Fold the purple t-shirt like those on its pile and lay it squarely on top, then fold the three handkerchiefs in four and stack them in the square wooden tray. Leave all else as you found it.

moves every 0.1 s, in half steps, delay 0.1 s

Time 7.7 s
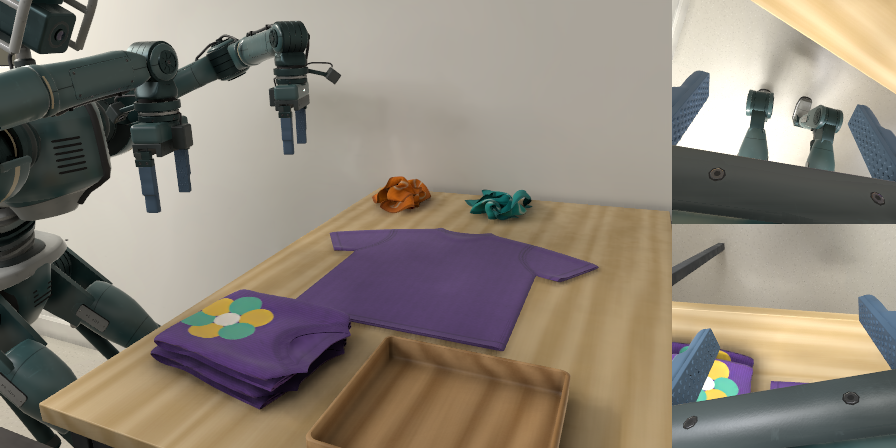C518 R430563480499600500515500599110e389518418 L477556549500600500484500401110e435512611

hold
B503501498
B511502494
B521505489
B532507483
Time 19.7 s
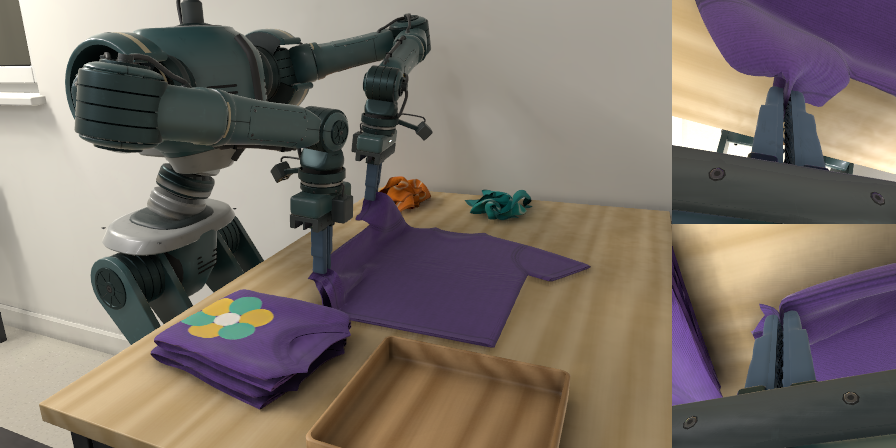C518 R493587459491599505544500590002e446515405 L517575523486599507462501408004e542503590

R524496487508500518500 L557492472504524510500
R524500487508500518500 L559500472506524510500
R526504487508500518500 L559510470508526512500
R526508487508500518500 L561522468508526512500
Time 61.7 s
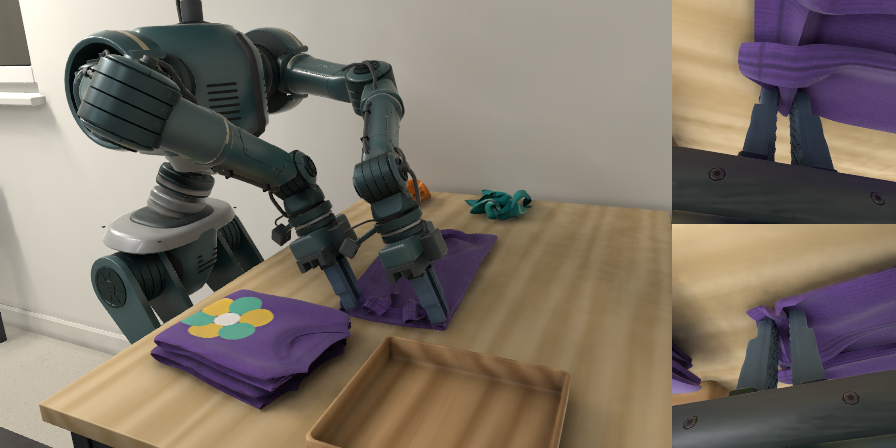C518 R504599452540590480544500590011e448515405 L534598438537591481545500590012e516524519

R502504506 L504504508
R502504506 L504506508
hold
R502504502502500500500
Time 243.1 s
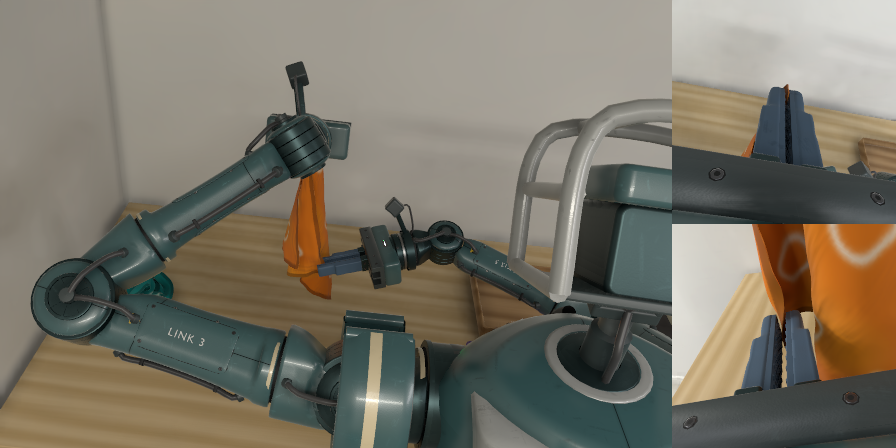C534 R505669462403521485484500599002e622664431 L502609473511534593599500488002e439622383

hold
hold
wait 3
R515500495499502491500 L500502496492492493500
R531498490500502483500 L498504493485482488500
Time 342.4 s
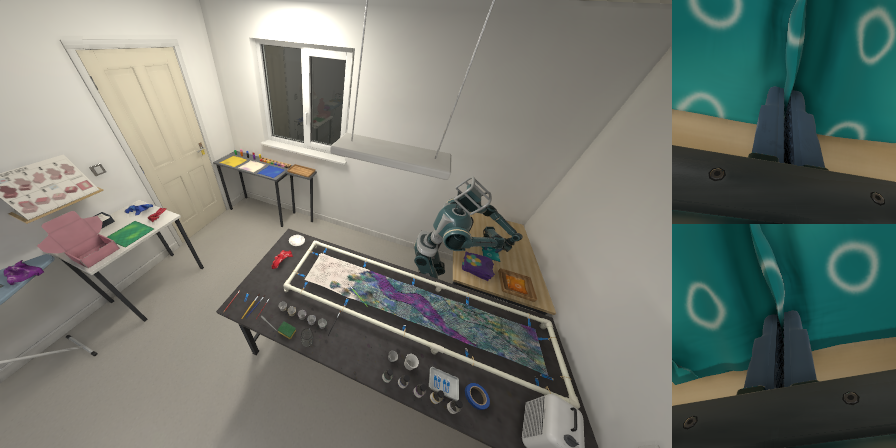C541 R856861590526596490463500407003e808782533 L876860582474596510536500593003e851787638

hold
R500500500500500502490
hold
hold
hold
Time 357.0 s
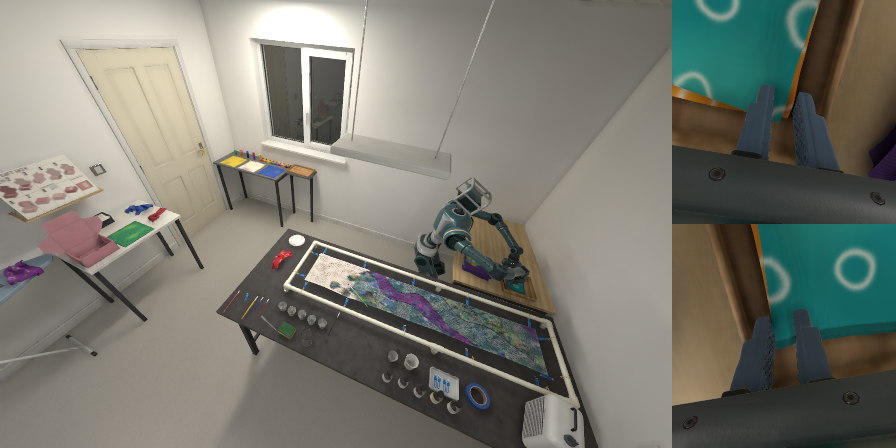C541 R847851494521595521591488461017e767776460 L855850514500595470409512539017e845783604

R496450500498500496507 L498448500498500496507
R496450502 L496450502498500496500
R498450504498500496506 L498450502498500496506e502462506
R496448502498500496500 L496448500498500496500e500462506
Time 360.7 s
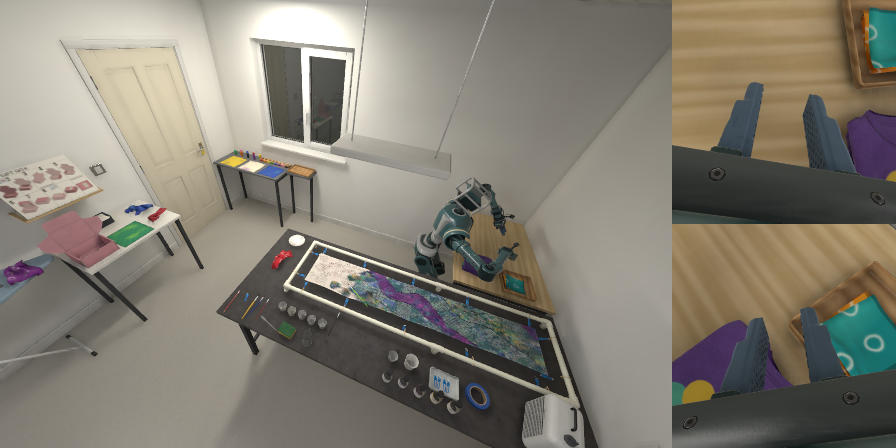C541 R836806523567561542561487421027e741769452 L856797577557576470442511419033e838752669

R502494538516512489500 L502490554492470498500
R504496538518512489500 L502492554490470498503
R504496540518514489500 L504492556490472498500
R506496542516514489500 L504494558492472498500e479508535
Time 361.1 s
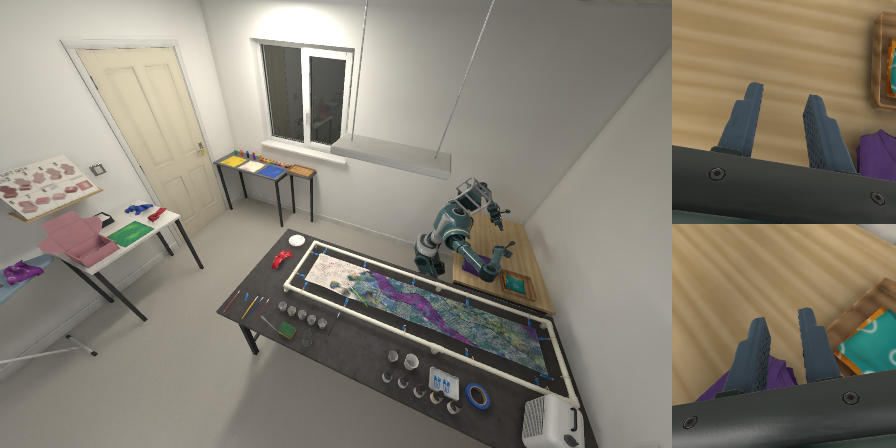C541 R836805532576550542552493415024e746774452 L856795589564573477461506408036e834754676

R506496542516514489500 L502496558492470498500e479506535
R506496538516512489500 L502498552492472498500e481508531
R505498524512508493500 L503500532494484500500
L501502512498494500500
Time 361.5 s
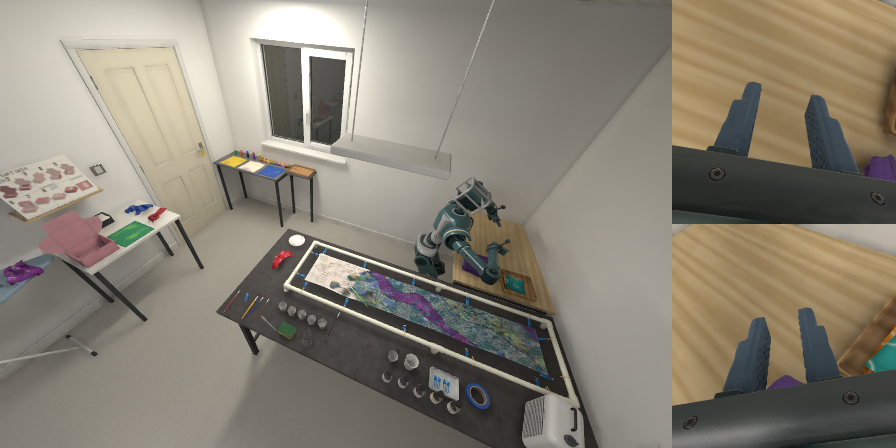C541 R838804540583539540543499410024e753781454 L856794600569571486480500402036e830755683

hold
hold
R500500500
L500500500
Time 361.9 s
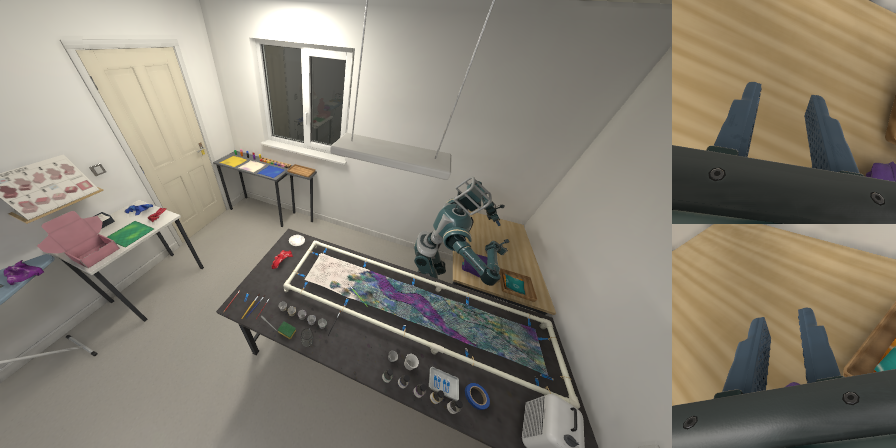C541 R838804541584538540543500410024e753782454 L856794601569571487481500402036e830756683

B497501501
B490503504
B480507508
B470511512
B461515516
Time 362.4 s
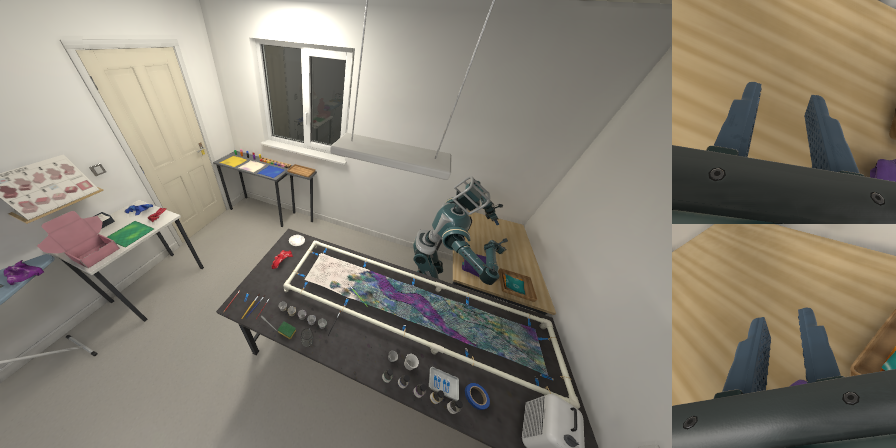C541 R834804546583538541544500410024e750782460 L852794606570571488483500401036e822755690

B452518520
B446520523
B441521525
B438522526
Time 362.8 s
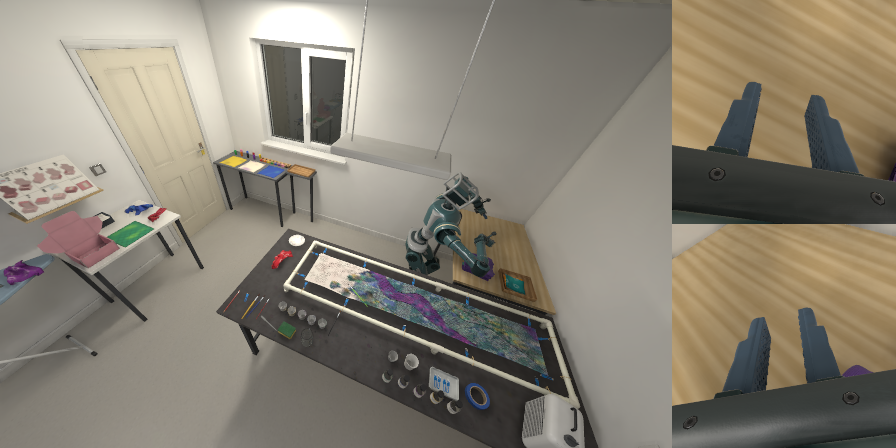C541 R819804567580538546550500413024e741782477 L833794628570571492489500401036e797756711

B435523526
B436522526
B439522526
B443520524
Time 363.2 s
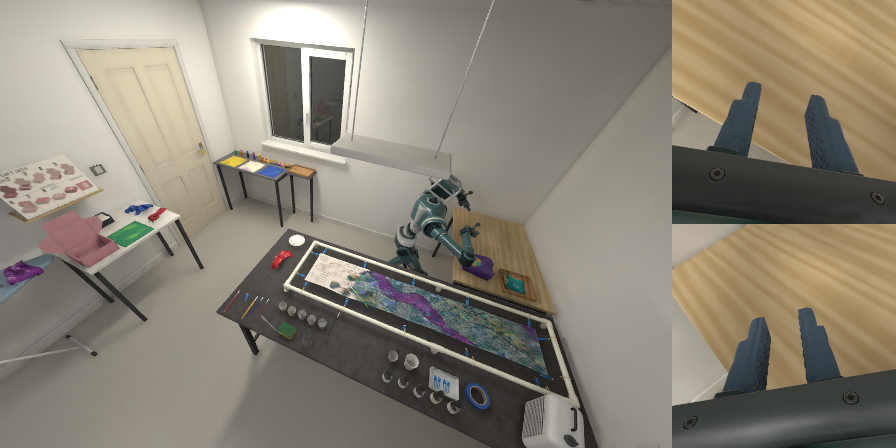C541 R801804589577538551555500417024e730782491 L811794651571571497496500400036e773756728

B449518521
B456516518
B464514515
B474510511
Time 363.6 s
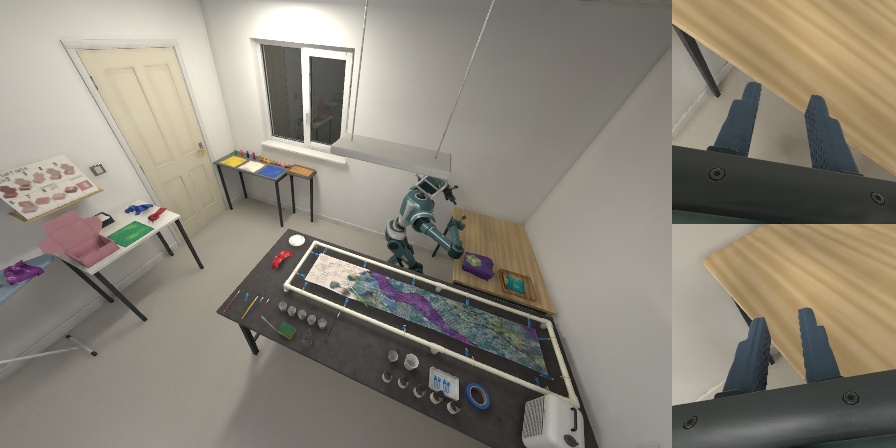C541 R781804611573538557561500421024e717782509 L786794673571571502503500400036e741756749

B485506507
B494502504
B495503508
B490507519
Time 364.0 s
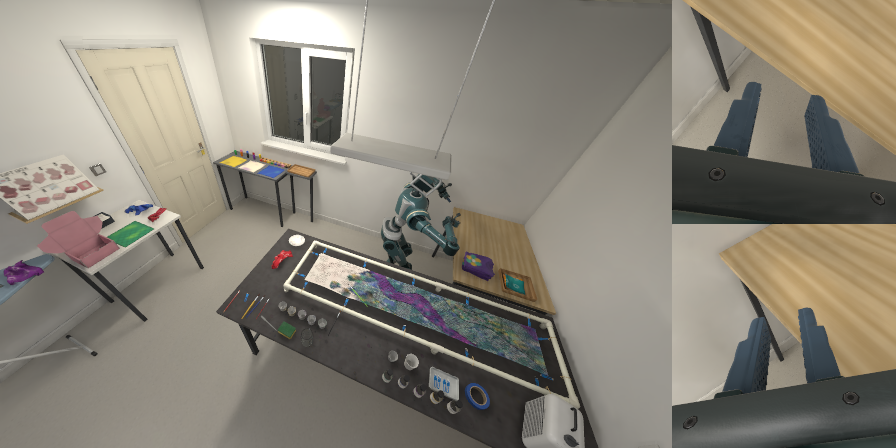C541 R776804616572538558563500422024e715782512 L780794679571571503505500400036e735756753

R498498502500500498500 B482513533
B475517545
B469520556
B465523565
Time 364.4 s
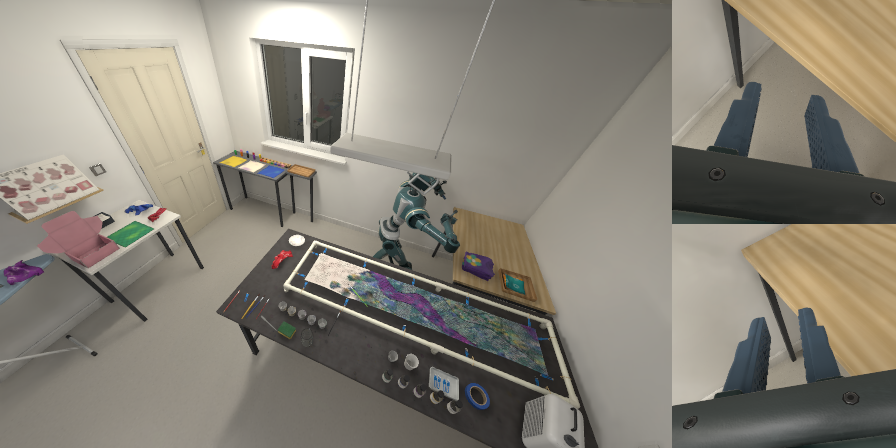C541 R771804634566537566571500429024e721782526 L768794697570571511516500401036e711755767

B461525571
B459526575
B458527577
B458526577
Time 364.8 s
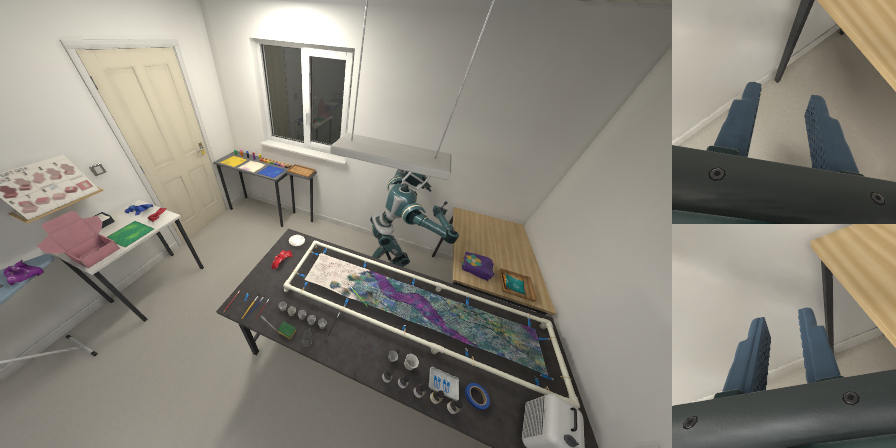C541 R754804668550537578584500446024e729782553 L737794728566571526536500407036e666756786

B460525573
B464523566
B469521558
B474517549
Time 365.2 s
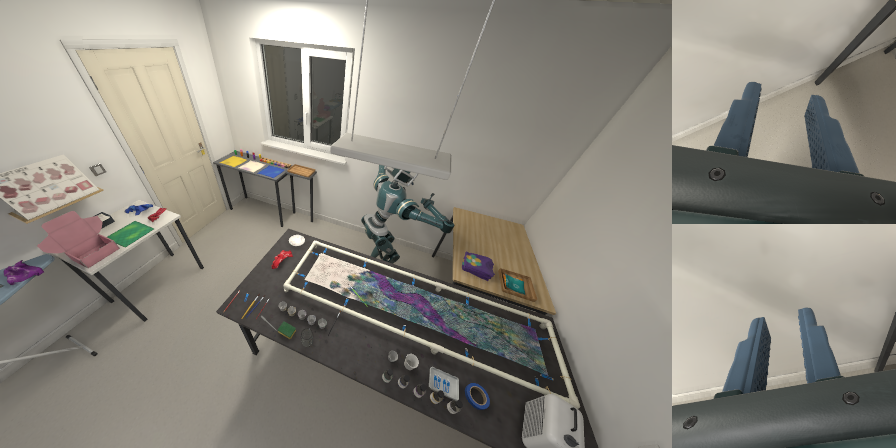C541 R732804694535537586593500463024e730782573 L705794750560571537553500415036e630756792

B480513537
B487509525
B494504511
B498503506
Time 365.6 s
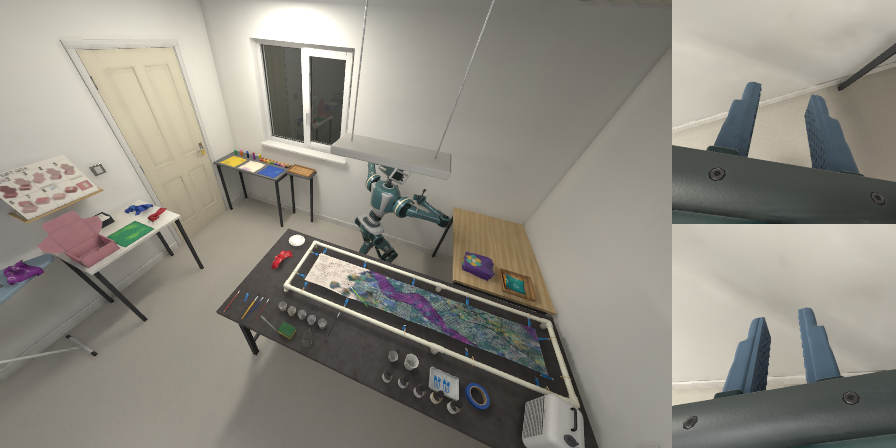C541 R716804708524537590597500474024e729782588 L682794761555571545563500422036e603756794

B499506510
B497512520
B494517531
B491522540
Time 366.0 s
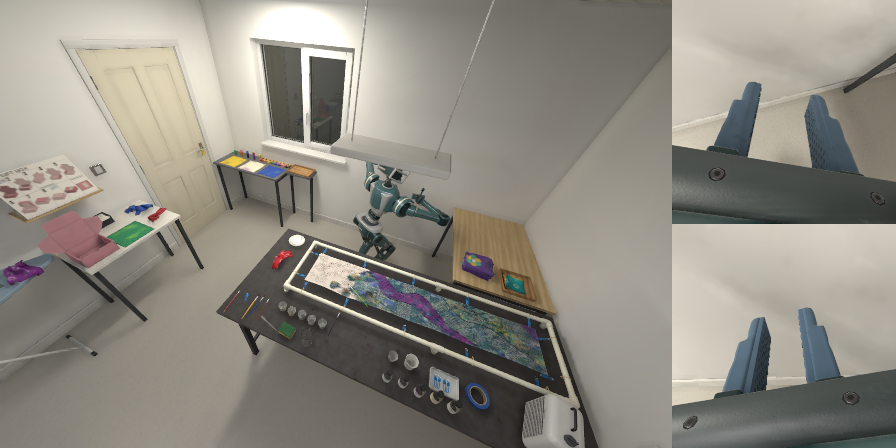C541 R713804715520537591598500479024e730782597 L676794766553571547566500425036e593755796

B490526547
B489530553
B488532558
B486535563
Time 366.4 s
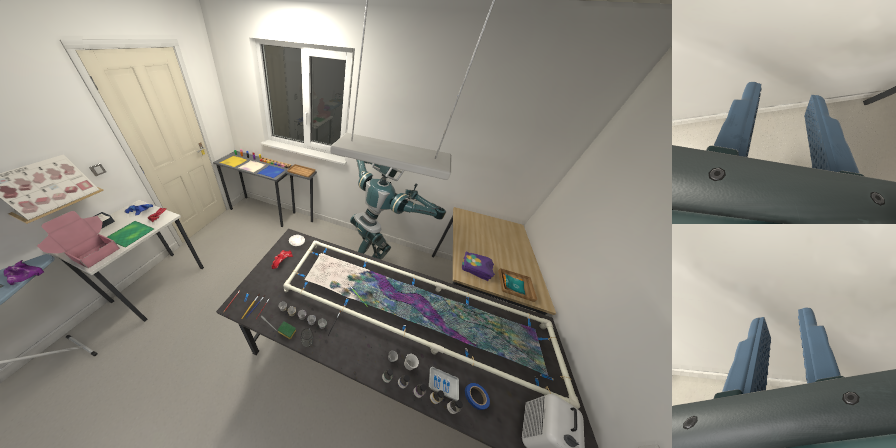C541 R695804736507537593600500493024e728782623 L651794781545571554577500436036e563756798

B485536566
B485537567
B486536566
B487534563
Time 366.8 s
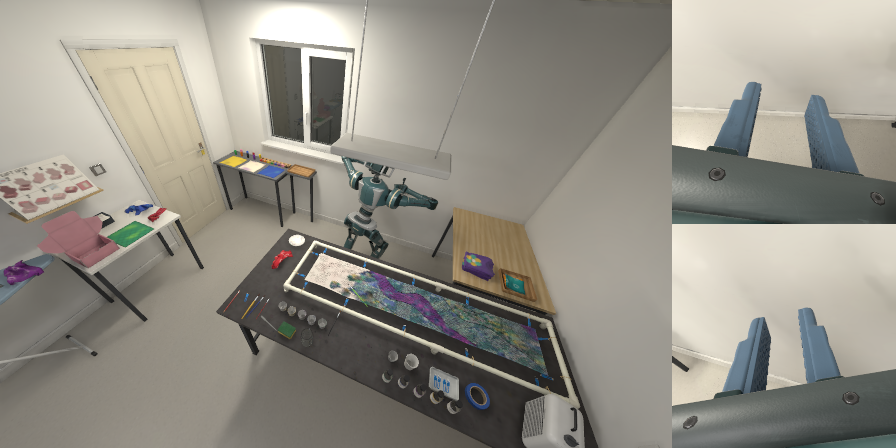C541 R665804759488537592599500513024e721782656 L614794795534571562588500452036e524756795

B487532560
B488531556
B489528550
B491524543
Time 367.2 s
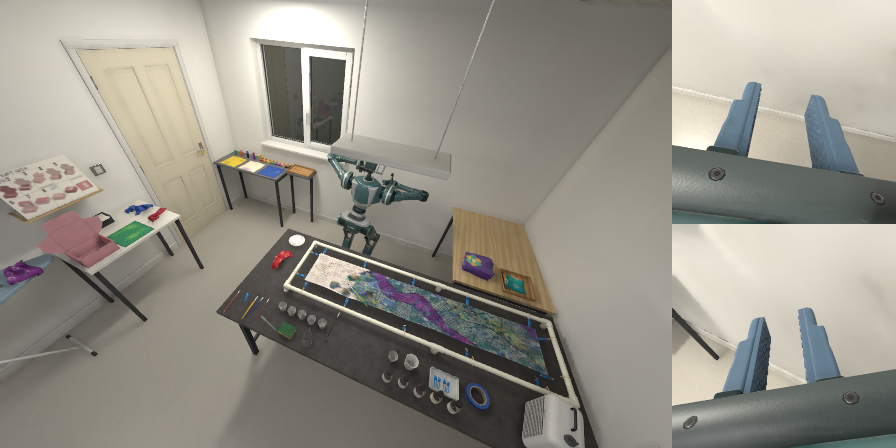C541 R636804775472537589595500530024e710782682 L579794802523571567595500468036e492756786

B493519536
B495514527
B497509517
B499505507
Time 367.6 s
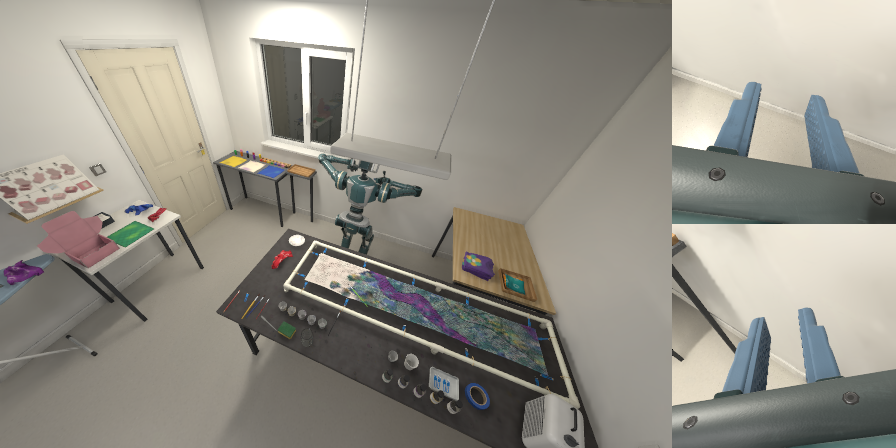C541 R620804781464537586592500538024e703782693 L561794802517571569597500477036e479756780

B501503506
B502507513
B504513524
B506519535
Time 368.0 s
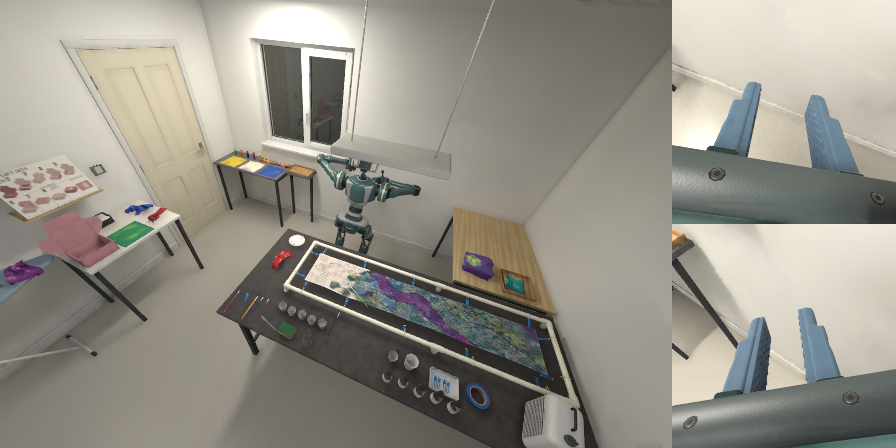C541 R615804784461537584591500542024e700782701 L555794803514571569598500481036e471755777

B508524545
B508529553
L498500500 B509532558
B510535563
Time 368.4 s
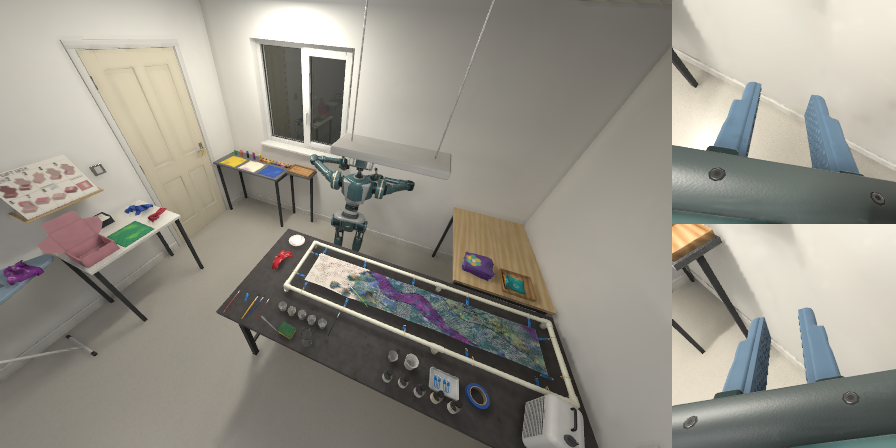C541 R592804797450537578584500554024e686782728 L530794807504571571600500494036e449756769

B510537567
B510537569
B510536568
B510535565
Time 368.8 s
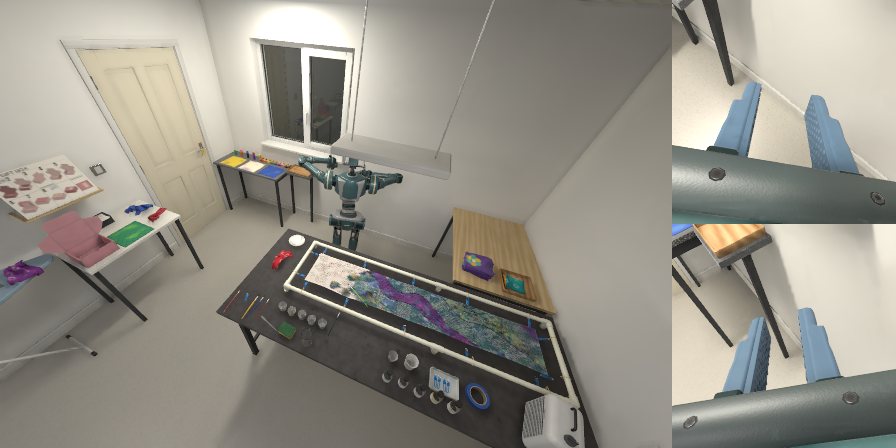C541 R556804809435537566571500570024e662782761 L493794807490571570599500514036e422756753

B509534562
B508531557
B508527549
B507522540
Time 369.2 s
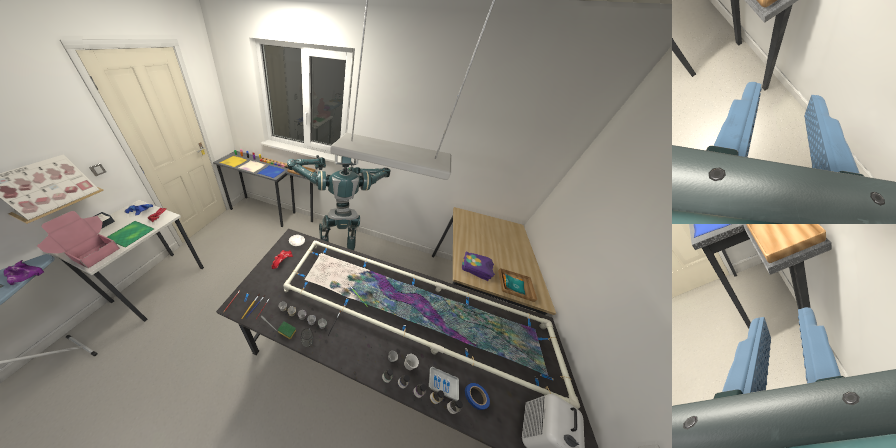C541 R523804813424537554558500582024e637782784 L461794800478571567595500532036e401756735

B505517532
B503511521
B502505510
hold
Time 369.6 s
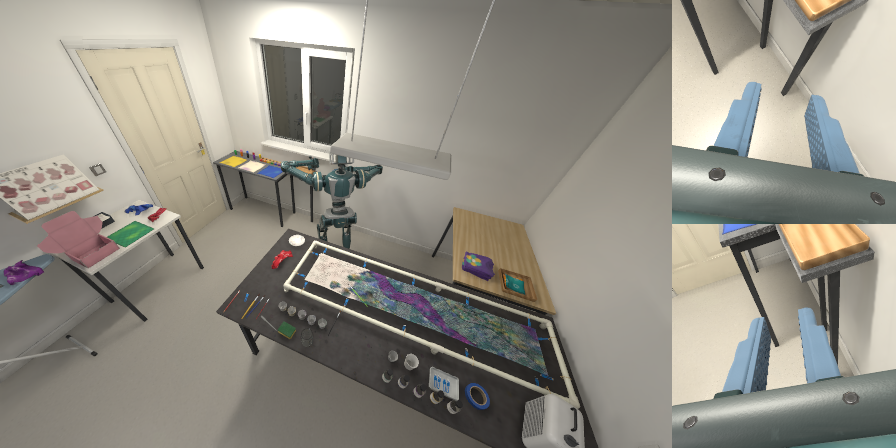C541 R507804813420537547551500586024e626782792 L447794795472571565592500540036e394756727

hold
hold
hold
hold
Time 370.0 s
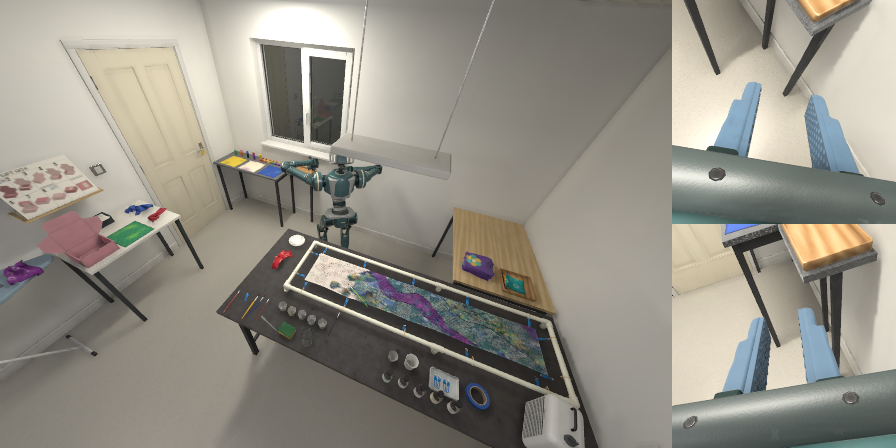C541 R507804813420537547551500586024e627782792 L447794795472571565592500540036e394756727

hold
L498498498500486500500
L496498498500470502500
L496498498502464502500
L496498498502464502500
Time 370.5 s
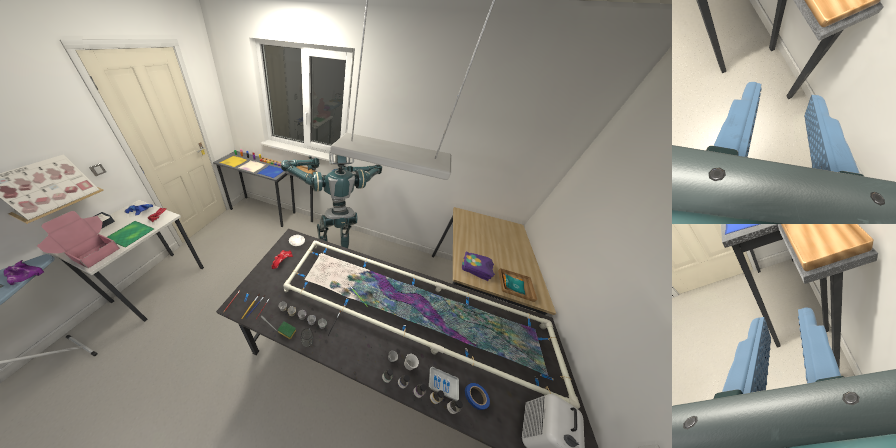C541 R507804813420537547551500586024e627782792 L447794795465571562587500549036e397753732

L494498496500464500500e532470539
L496498496500464500500e535464533
L496498498500464502500e537456528
L496496498500464502500e541456526
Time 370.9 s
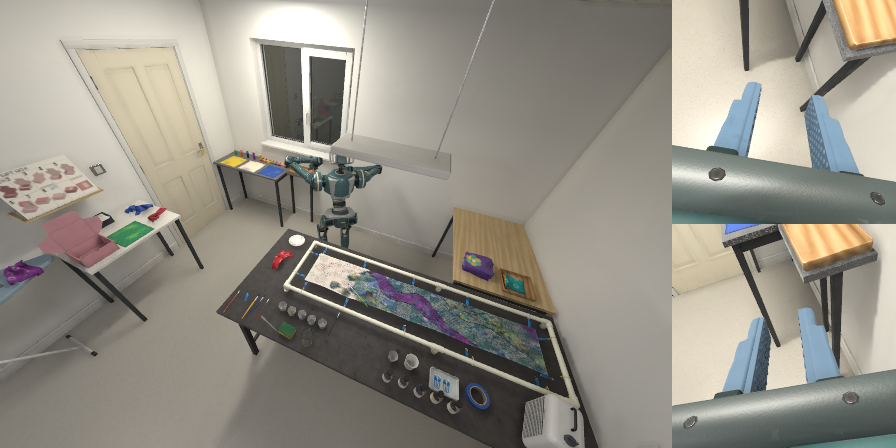C541 R507804813420537547551500586024e626782792 L446793794447570549568501573036e406744742

L494496498502464502500e539458520
L494498498502466502500e539460516
L496498498500466500500e539462514
L496498496500464500503e542464512
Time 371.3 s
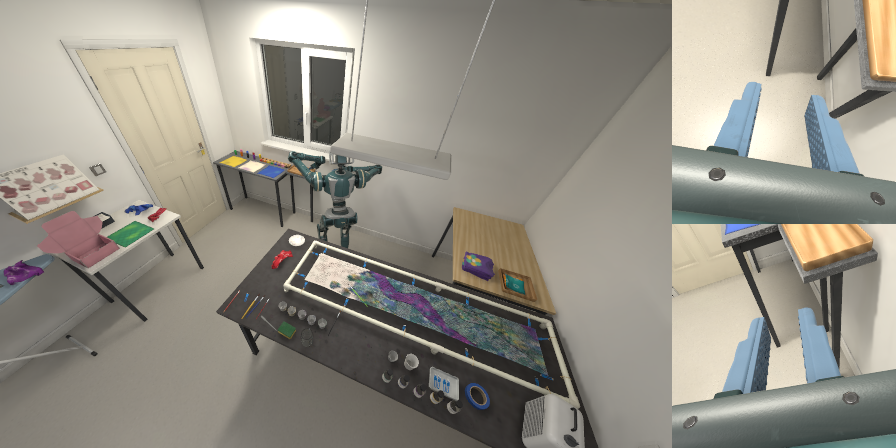C541 R507804813420537547551500586024e626782792 L444793793435568533547501588036e414735746

L496498496500464500500e542466512
L496498498500466502500e542468510
L494498498500466502500e542470508
L494498496500464502500e540474508
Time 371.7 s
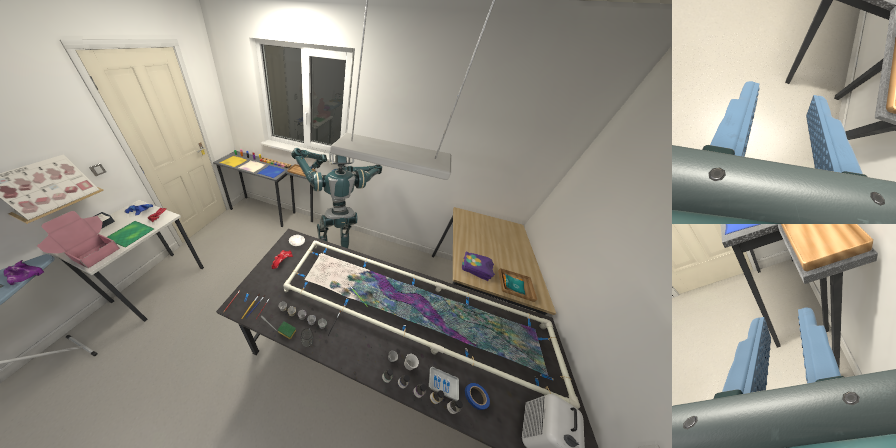C541 R507804813420537547551500586024e626782792 L443792793428568515522501598039e423728748

L494496498502464500500
L496498498502464500500
L494500496500464502500e527492513
L496498496500468502500e534482507
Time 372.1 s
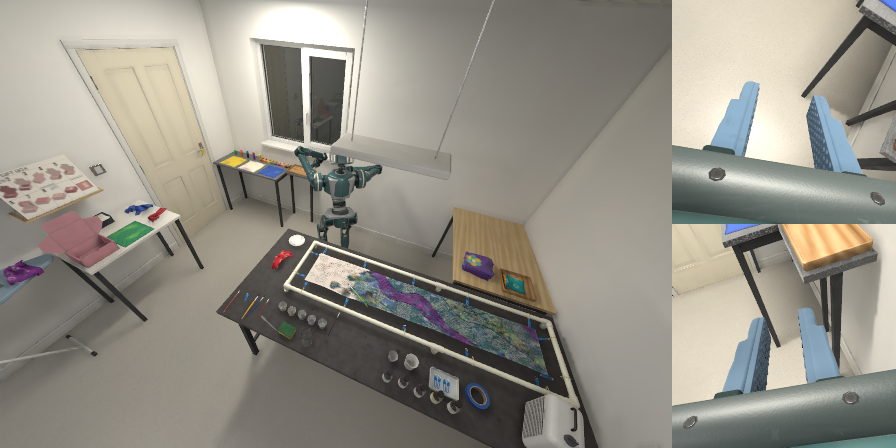C541 R507804813420537547551500586024e626782792 L442792792426567496494500600039e429726751

L498496498500480500500
hold
L498502500500500500500
hold
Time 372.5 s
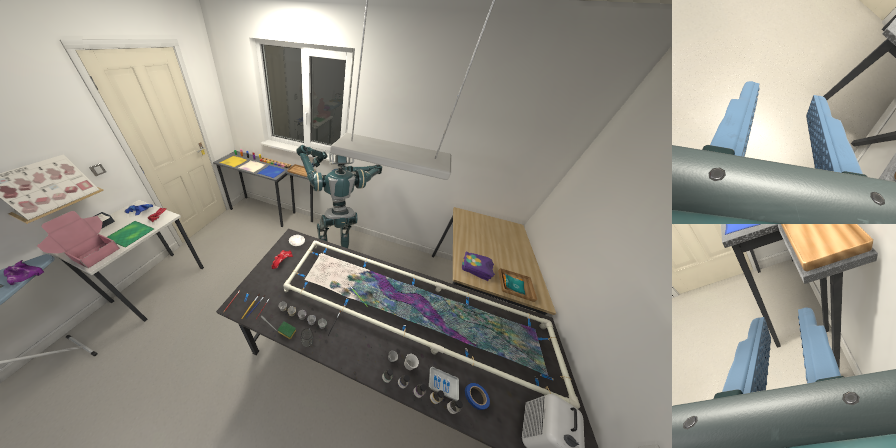C541 R507804813420537547551500586024e627782792 L442791791427567486482500598039e432725751

hold
B502502502
B507506505
B513512509
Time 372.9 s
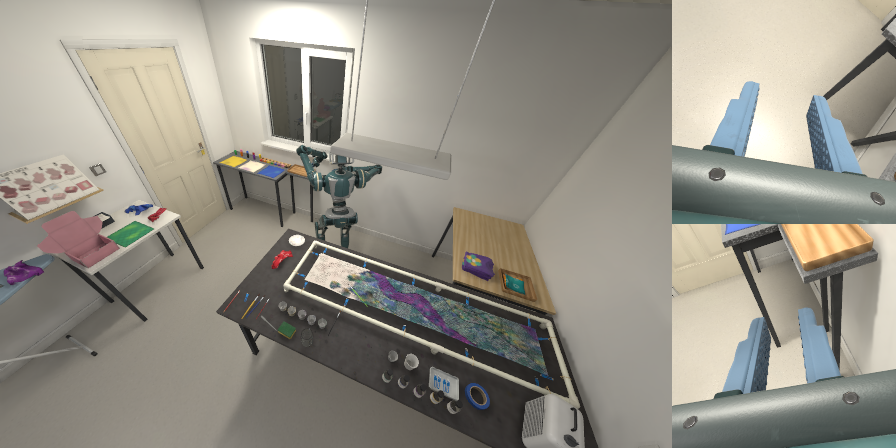C541 R507804813420537547551500586024e626782792 L442791791427567487482500598039e431725751

B518517513
L498502502 B522522518
B526525521
B530529523
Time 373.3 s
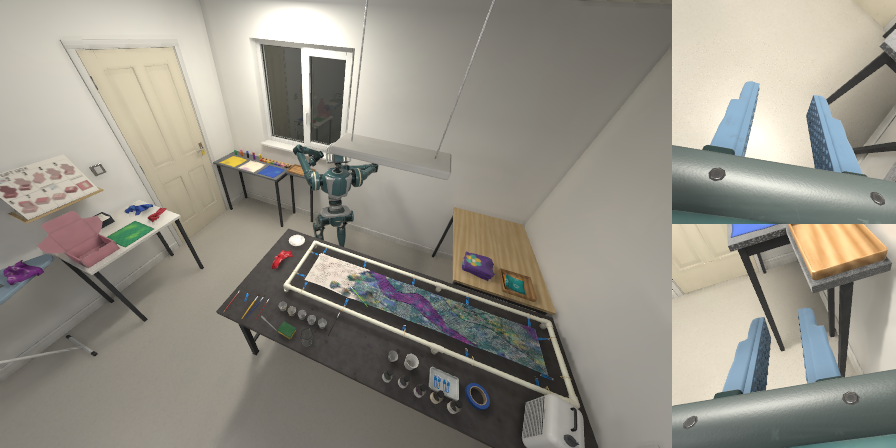C541 R492804819418537543547500588024e610782805 L428791794428567483478500597039e418725754

B534532525
B536535527
B537536529
B539538531
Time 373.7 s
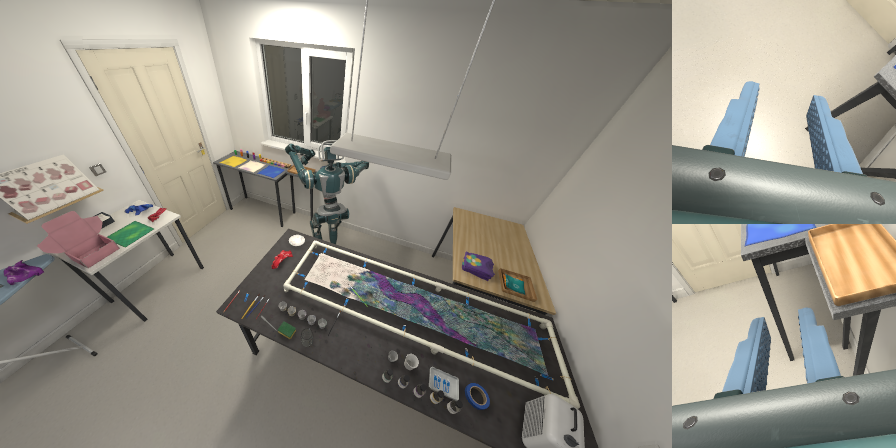C541 R467804827415537537540500592024e584782823 L404792798429567478470500595039e396725757

B540539532
B540539531
B539538530
B537537529
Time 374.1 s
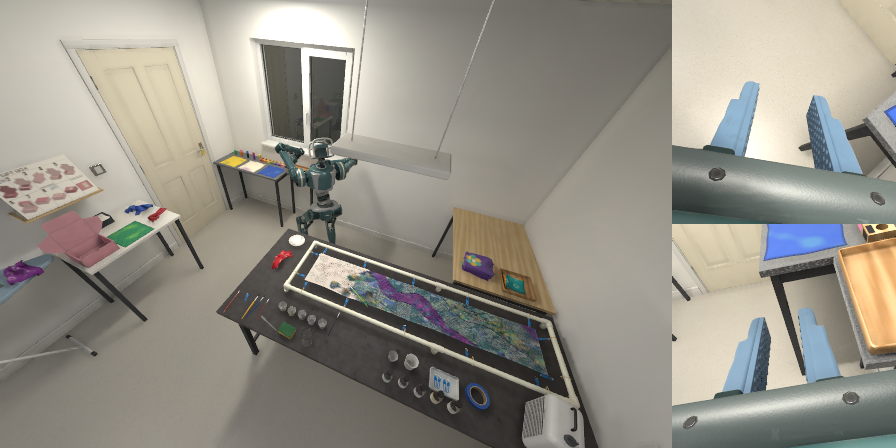C541 R436804834412537529531500595024e553782841 L376792799432567471461500592039e372725757

B536535528
B533532526
B530529524
B526525520
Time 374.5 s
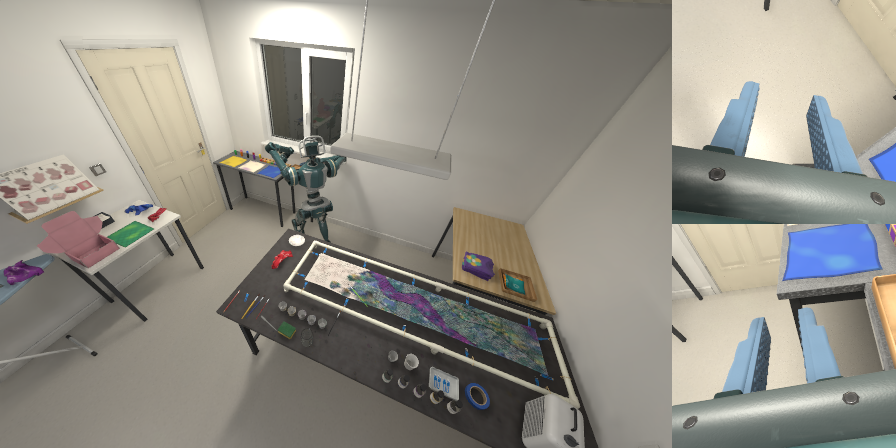C541 R408804838410537521523500597024e525782854 L352792798434567466454500589039e352725756

B523522517
B518517514
B513512510
B508507506
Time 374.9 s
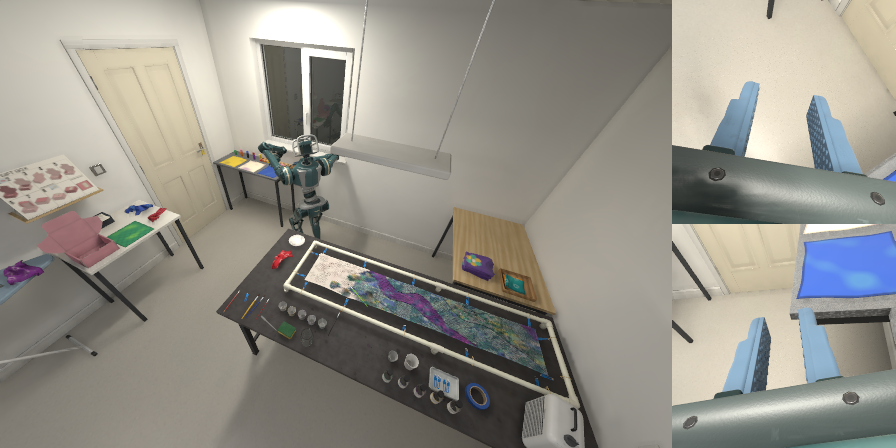C541 R391804839409537517518500598024e509782860 L337792796436567463450500586039e340725755

B504504503
B505504504
B511508508
B520514514
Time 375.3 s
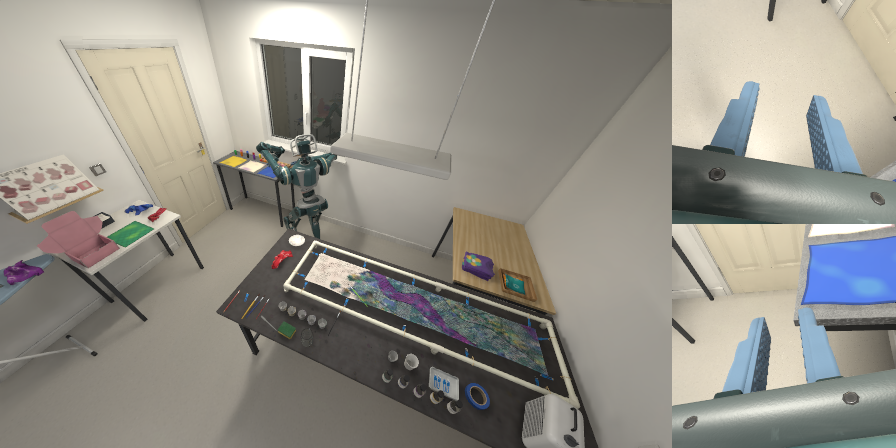C541 R387804839408537516517500599024e504782863 L334791796436567462449500586039e337725755

B529520520
B535526525
B541530529
B545534533
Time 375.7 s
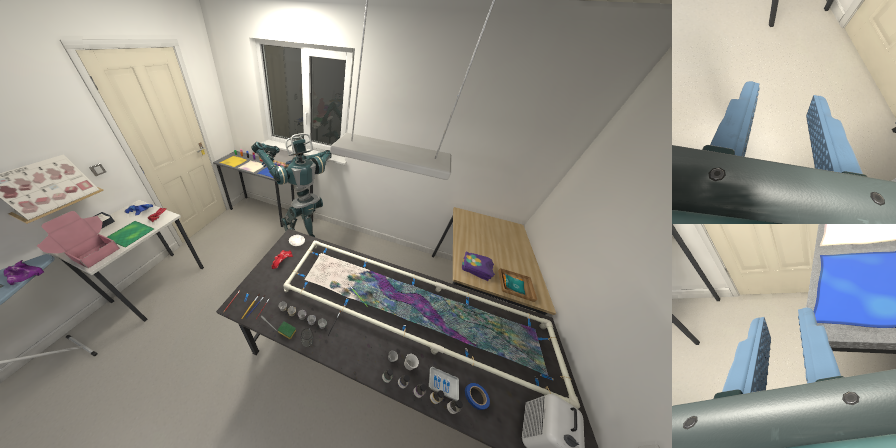C541 R367804841408537510511500599024e479782873 L316791795439567458443500582039e320725753

B548536535
B550537536
B551538537
B551538537
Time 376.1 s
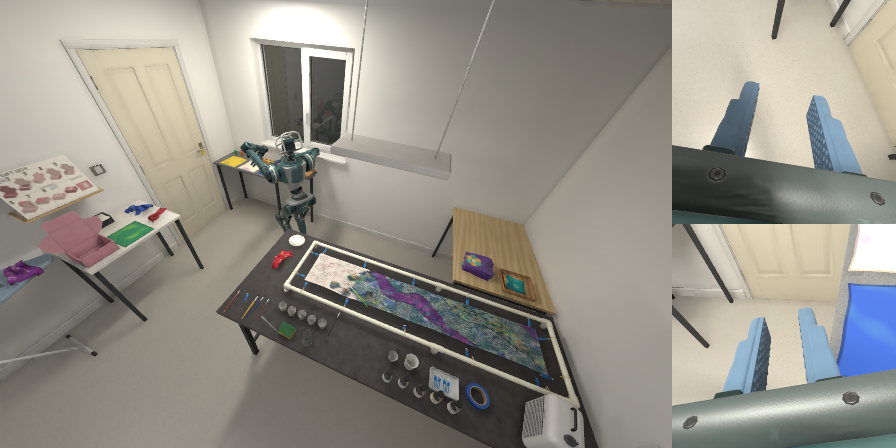C541 R332804842407537500500500600024e440782885 L287791790444567452435500576039e295725749

B549537536
B545533533
B541530530
B536527527
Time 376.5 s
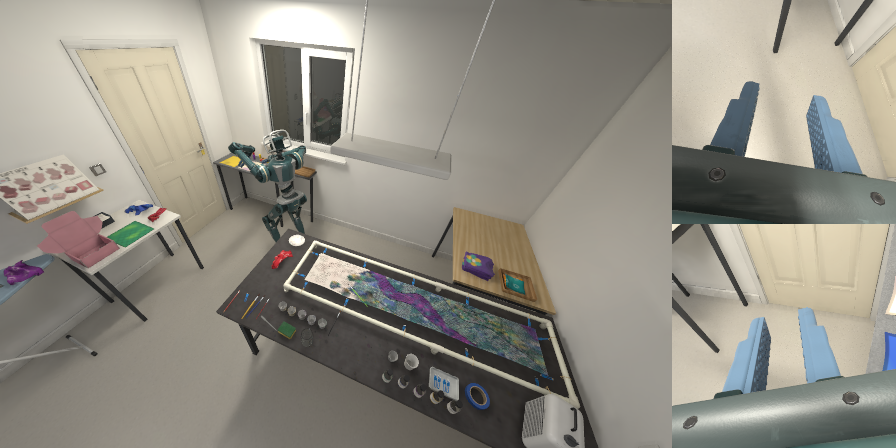C541 R299804838408537490490500599024e403782893 L259792782449567446427500569039e272725743

B530522522
B523516517
B515511511
B507505505
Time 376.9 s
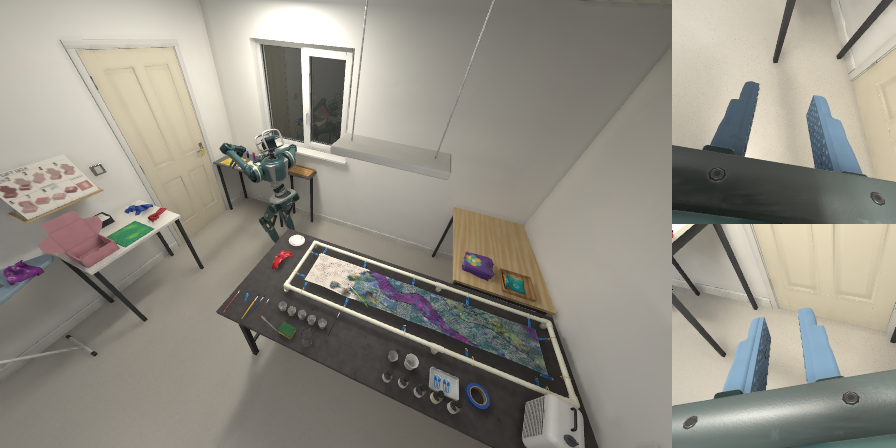C541 R279804835409537485484500599024e383782895 L243792776453567443423500564039e260725738

hold
hold
hold
hold
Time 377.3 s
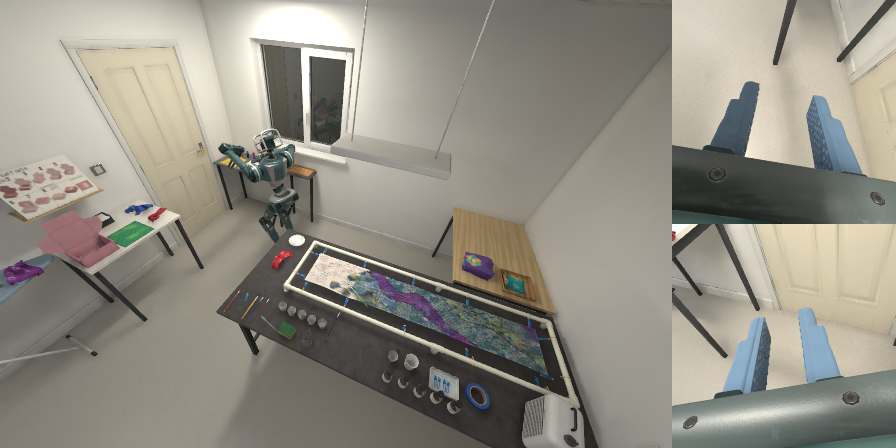C541 R278804834408537484483500599024e383782895 L242791776453567443423500564039e260725738

hold
hold
B500502500
B500505501
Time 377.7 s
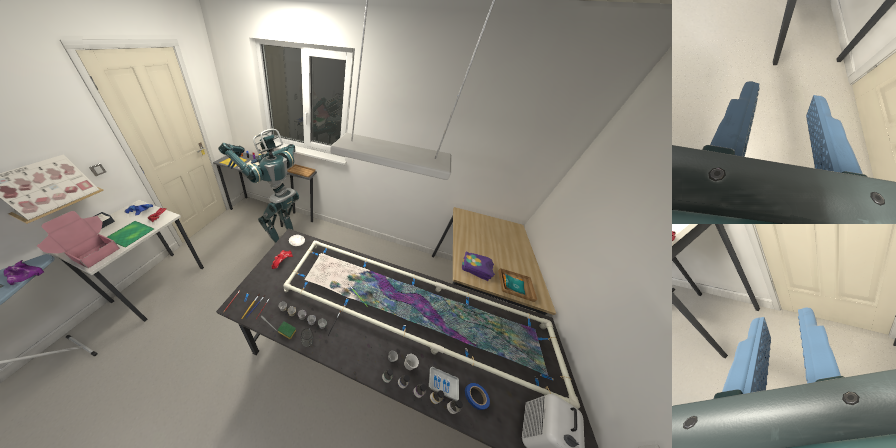C541 R278804834408537484483500599024e383782895 L242791775453567443423500564039e260725738

B500507501
B500509502
B501511502
B501513503
